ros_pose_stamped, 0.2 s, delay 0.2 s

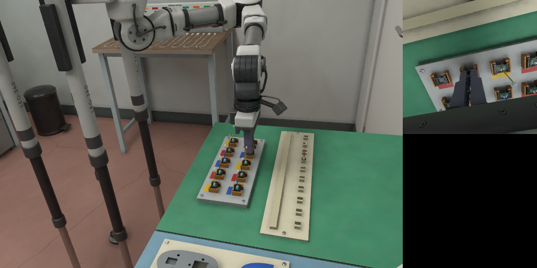R 606 -150 838, 1 0 -100, 0 -100 0, 5. Base. Camera 752 -934 1346, -29 82 -50, 95 29 -8
pose: {position: {x: 0.6059, y: -0.1499, z: 0.8381}, orientation: {x: -1.000, y: 0.001, z: -0.005, w: 0.001}}
gripper: {position: 0.0049}
base: {forward: 0.0000, left: 0.0000, turn_left: 0.000}

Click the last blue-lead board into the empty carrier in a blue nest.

pose: {position: {x: 0.6061, y: -0.1499, z: 0.8382}, orientation: {x: -1.000, y: 0.000, z: -0.002, w: 0.002}}
gripper: {position: 0.0179}
base: {forward: -0.0002, left: 0.0001, turn_left: 0.000}
